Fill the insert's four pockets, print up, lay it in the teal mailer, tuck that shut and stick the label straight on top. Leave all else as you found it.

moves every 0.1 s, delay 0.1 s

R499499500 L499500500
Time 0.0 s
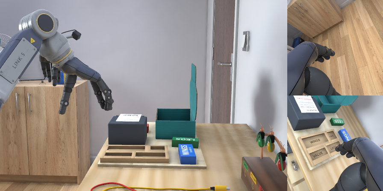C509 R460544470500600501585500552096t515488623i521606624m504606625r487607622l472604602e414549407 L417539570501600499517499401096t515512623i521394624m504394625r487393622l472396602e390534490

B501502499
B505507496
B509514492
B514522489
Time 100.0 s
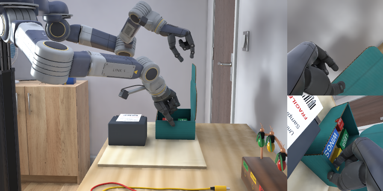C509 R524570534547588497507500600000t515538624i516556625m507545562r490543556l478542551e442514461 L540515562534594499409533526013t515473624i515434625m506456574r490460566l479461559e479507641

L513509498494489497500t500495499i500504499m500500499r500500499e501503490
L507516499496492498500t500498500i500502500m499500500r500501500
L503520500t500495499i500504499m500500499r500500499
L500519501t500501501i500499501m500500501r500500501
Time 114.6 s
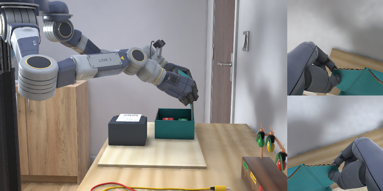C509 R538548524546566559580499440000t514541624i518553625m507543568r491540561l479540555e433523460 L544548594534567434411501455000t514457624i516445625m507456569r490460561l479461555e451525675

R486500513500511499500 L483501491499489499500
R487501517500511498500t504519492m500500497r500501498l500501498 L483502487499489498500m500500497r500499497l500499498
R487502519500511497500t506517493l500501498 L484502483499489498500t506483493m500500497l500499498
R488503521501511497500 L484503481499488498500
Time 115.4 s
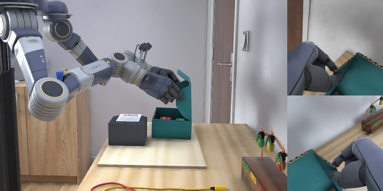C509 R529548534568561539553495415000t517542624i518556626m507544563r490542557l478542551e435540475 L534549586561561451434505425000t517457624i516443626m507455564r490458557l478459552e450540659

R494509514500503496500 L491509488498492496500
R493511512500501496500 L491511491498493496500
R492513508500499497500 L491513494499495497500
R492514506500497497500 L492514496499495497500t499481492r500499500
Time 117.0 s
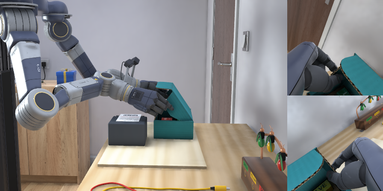C509 R521558536579552534546487412000t518539624i516554626m507545562r489543556l478542551e426547479 L525558586581549467459508409000t516457624i516445625m507455563r490457556l478458551e445550648

Rt500499500i500501500
Rt500499500i500502500
Rt500498500i500503500
Rt500497500i500503500
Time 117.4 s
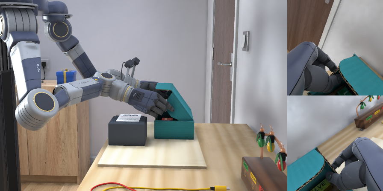C509 R521559536578553535547488413000t518536625i516557626m507545562r489543556l478542551e426547478 L526558586580550467458507409000t516458624i516445625m507455563r490457556l478458551e445550648

R499500500500499500500t499491500i499509499m500499505r500498503l501498502
Rt498492500i499509499m500499504r500499503l501497503
Rt498496500i499505500m500499507r500498507l500499504
Rl500499503
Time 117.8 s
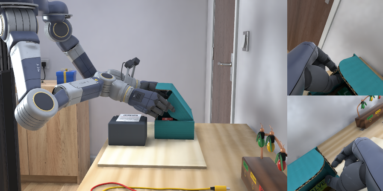C509 R521559536577553536548488413012t516529625i515566625m507544567r490541560l478539554e426547478 L526558586580550467458507409000t516458624i516445625m507455563r490457556l478458551e445550648

R498499500t499500500i500499500m499501504r500500504
R492499500m499500502r500500502l501500502e498498497 Lt499482492i504521490
R485500500t500497500i500502500m500500502r500500502l501500502e494499495
R482498497500499502500t500488500i500511500m500500502
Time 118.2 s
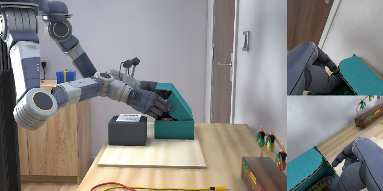C509 R518559536577553536548488413012t515528625i515566626m506544572r490541565l479539557e424547477 L526558586580550467458507409000t516458624i517445625m507455563r490457556l478458551e445550648

R482497494501497505500t500481500i500519500m500500502r500500501l500500502
R487493488502494509500t500476500i500524500m500500502
R492489485503491513500t500479500i500520500
R495485485503490515500e501473473
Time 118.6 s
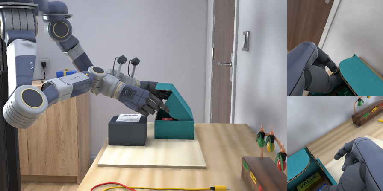C509 R512557532569559542555495416045t515506625i515589626m506544574r490541566l478539559e421544472 L526558586580550467458507409000t516458624i517445625m507455563r490457556l478458551e445550648

R498484487503490515500e508469475
R502484488502490515500e512466478
R505483489501490515500
R508482491501490516500
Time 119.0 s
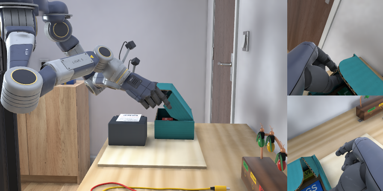C509 R512549526544572553567514427058t515497625i515596626m506544574r490541566l478539559e424527459 L526558586580550467459507409000t516458624i517445625m507455563r490457556l478458551e445550648

R511481493501490516500
R516480496500490515500
R521481500500490515500e533465502
R527482506500490515500e540466511
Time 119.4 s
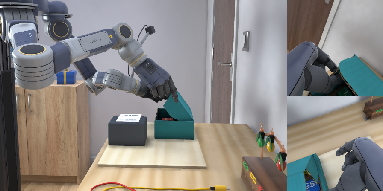C509 R518541524517580558572531437058t515497625i515596626m506544574r490541566l478539559e437512457 L526558586580550467459507409000t516458624i517445625m507455563r490457556l478458551e445550648

R533484513499491514500e545471521
R536491522499493511500e546479530
R537499529499494508500e543486536
R533507532499496506500e537492538
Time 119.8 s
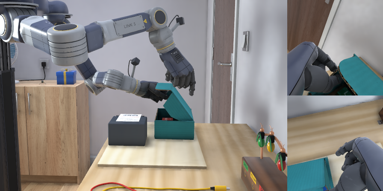C509 R531537531497581558572542445058t515497625i515596626m506544574r490541566l478539559e451503465 L526558586580550467459507409000t516458624i517445625m507455563r490457556l478458551e445550648

R529514534499498504500e530498538
R524520536499499502500e524503537
R519524536e521504536
R515526534500500500500
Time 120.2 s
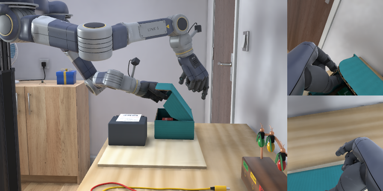C509 R543544547489581557572546448058t515497625i515596626m506544574r490541566l478539559e466501482 L526558586580550467458507409000t516458624i517446625m507455563r490457556l478458551e445550648

R510526531500500501500
R499523519500500504500
R488517507500501506500
R486511501
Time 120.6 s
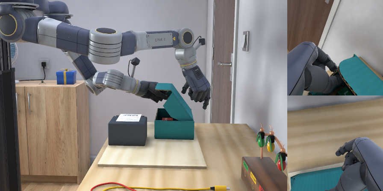C509 R546554558485581557570550448058t515497625i515596626m506544574r490541566l478539559e471504495 L526558586580550467458507409000t516459624i517446625m507455563r490457556l478458551e445550648

R490506500500500501500
R494503501
Rt497500499
Rt496499499
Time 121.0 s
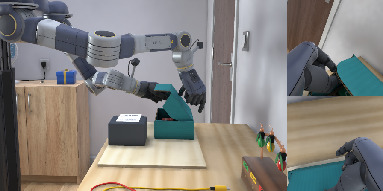C509 R542556558483580558568552448057t518498625i515596626m506544574r490541566l478539559e470506494 L525559586580550467458507409000t515459624i517446625m507455563r490457556l478458551e445550648

R497502501
Rt495499500 Lt500485494i503516493
Rt495499500 Lt500495498i501505498
Lt500501500i499499500
Lt499502500i498498500
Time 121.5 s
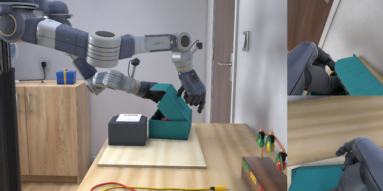C509 R542557558483580558568552448058t515497624i515596626m506544574r490541566l478539559e470506493 L525559586580550467458507409000t516459624i519445625m507455563r490457556l478458551e445550648

Lt499503500i499497500
Lt499504500i499496500
Lt500511500i499490500m500499503r500502503l500502503
Lt500509500i499493500m500501504l501503505
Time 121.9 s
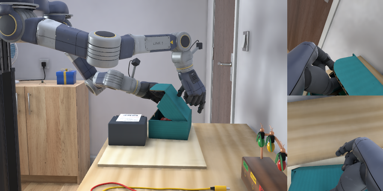C509 R542557558483580557568552448059t515496624i515596626m506544574r490541566l478539559e470506493 L526559586580550467458507410000t515462624i516442625m507455563r490457556l478458551e445550648

L499499500m500501508r500502507l501502506
Lm500500505r500500504
L498499500t500501500m499499504r500500503l500500504
L492499502m499500502r500500502l500500502
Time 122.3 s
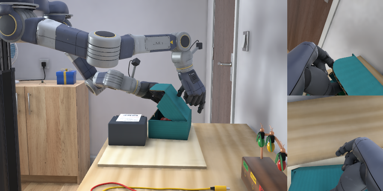C509 R542557558483580557568552448059t515496624i515596626m506544574r490541566l478539559e470506493 L526559586580550467458507410011t515471624i516435625m507456570r490459562l479461557e445550648

Rt499501500 L485500504m500500502r500500502
L481499505m500500502r500500502l501500501
L480499505m500500502e490503506
L480497508r500501501e490502509
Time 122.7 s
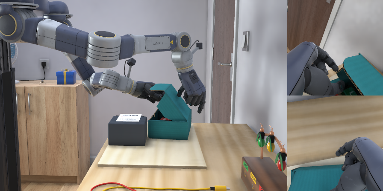C509 R542557558483580557568552448059t515497624i515596626m506544574r490541566l478539559e470506493 L519559587580550467458507410011t515471624i516435625m506456573r490459565l479461559e440552650

L481497511r500501501e489501510
L488498508e492500506
hold
hold
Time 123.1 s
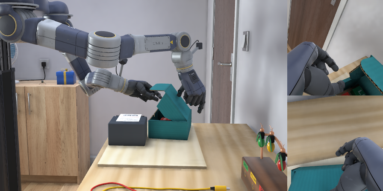C509 R542557559483580557568551448058t515497624i515596626m506544574r490541566l478539559e470506493 L513558591580550467458507410011t515471624i516435625m506456574r490460566l479461560e436552654

hold
R496500498500503500500 L490503499501502502500t500496500i500502500
R492500495500506500500 L481506497502505504500i500503500
R490500494500507500500 L477505495504509505500i500503500
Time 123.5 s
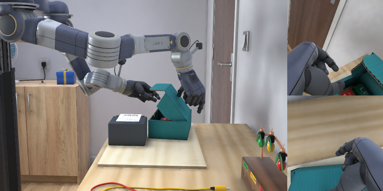C509 R541557558485580558566552446058t515497624i515596626m506544574r490541566l478539559e470507493 L511559590578553466456507411009t515470624i516435625m506456574r490460566l479461560e435552654

R490501495500506501500 L476502492505512507500t500498500i500501500
R493505497501504503500e499500498 L479497490506513508500t501492498i501507498m500500499r500499498l500500498e506492510
R495508500501501504500 L483494488507513507500t500499500i500501500m500500501r500499500l500501500e510492506
R496510501501499505500 L487491487507513507500t500494498i500505498m500500499r500500499l500500499e511494502
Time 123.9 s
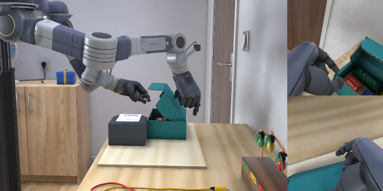C509 R538558556487579560560554441058t515497624i515596626m506544574r490541566l478539559e468507490 L501560586565563457440509421000t516464623i516441624m506456573r490460565l479461559e435550659

R496511501500498505500 L490489486507513507500t499502501i499497501m500500501r500500501l500500501e512495498
R496509500501500505500 L492487484508513506500t499504501i499498501
R495506501501502504500t498502500 L494486483508513505500
R496504501t497503500 L497485481508513505500
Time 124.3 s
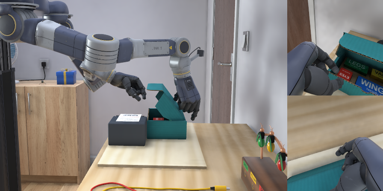C509 R537562556480576561555561442060t516495624i515596626m506544574r490541566l478539559e469509492 L496555578547575454422510438004t515466624i515438625m506456574r490459566l479461560e442547657

R498502501500500500500 L499485479508513505500
Rt497503500 L502484475508513504500e531487480
L506484472508512503500e534483478
Rt497504500 L508487473506510503500e528484479
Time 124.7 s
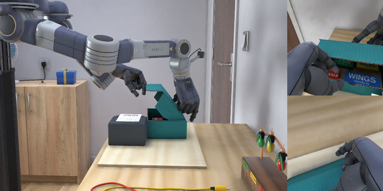C509 R536563557480576562555561443059t516496624i515596626m506544574r490541566l478539559e469509492 L496549569534583456412511454005t515467624i515439625m506456574r490459566l479461560e452544651

Rt495504500 L508491479504507502500
L505495489
Rt492504501l501500501 L502498497
Li499497501
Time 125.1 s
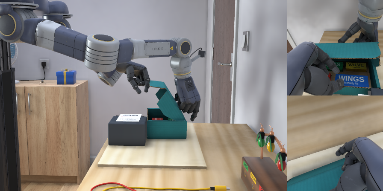C509 R537562556480576562554562443059t519496624i515596626m506544574r490541566l479539559e469509492 L498546561528586458408511462004t515467624i516441625m506456574r490459566l479461560e461539643

Rt491504500
Rt490504500 L501501501500500500500i499497501
R497502501t489504500
R499500500500500500500 L500500501i499497500
Rt488504500 L497498501
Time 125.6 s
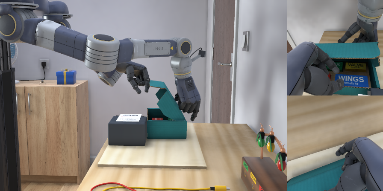C509 R537562556480575563553562443058t517497625i515596626m506544574r490541566l479539560e469509493 L498546562528586458408512462005t515468624i515439626m506456574r490459566l479461560e461539643

L493494501
Rt490504499 L490485499i500499500
L491478498500499500500i500501500
Rt494502499 L499475496500497500500e516486484
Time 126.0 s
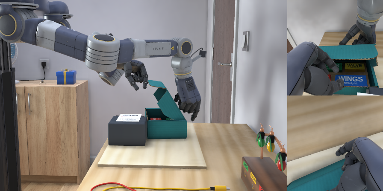C509 R537562556480575563553562443056t512499625i515596626m506544574r490541566l479539560e469509493 L496541561528586458408511462006t515468624i515437626m506456575r490459566l479461560e462538641

Rt495501499 L509476494500496500500e517483484
Rl499500500 L518481494500495500500e514485485
Rt496500500 L523486494500493500500e511487487
L525493495500493500500e508490490
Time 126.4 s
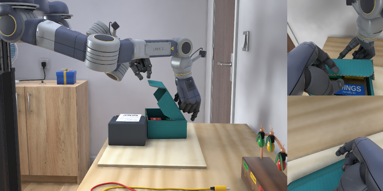C509 R537562556480575563553562443057t512498624i515596626m506544574r490541566l478539560e469509493 L501532559531586460411511455006t515468624i515438626m506456575r490459566l479461560e469532634

Rt497500500l501500500 L525500495500493499500e505494492
Rl501500500 L522506496500494499500e502498495
Rt498500500 L517508497500496499500
L509505498
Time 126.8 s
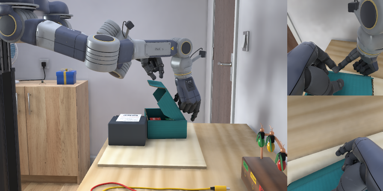C509 R537562556480575563554562443057t512498624i515596626m506544574r490541566l479539560e469509492 L513533557535586463416512447006t515468624i515438626m506456575r490459566l479461560e472529630

Rt499500500
hold
Rt499500500
Rt500499500 L498500501500499500500
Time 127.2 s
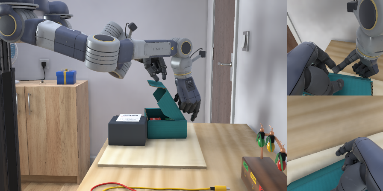C509 R537562556480575562554562443057t513498624i515596626m506544574r490541566l479539560e469509492 L514534557536586463416512446006t515468624i515438626m506456575r490459566l479461560e471529630

L495504502500496500500
Rt501499500 L492508502500494500500
L494510501500495500500
Rt501500500 L498509501
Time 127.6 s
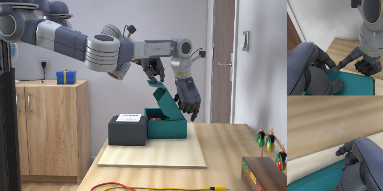C509 R537562556480575562554562443058t514497625i515596626m506544574r490541566l479539560e469509492 L512537557538586466420512441005t515467624i515438626m506456575r490459566l479461560e470531628

Rt501500500 L496509501
L492508501
R498500501500499499500 L489508500
R497499502500498499500 L488509500
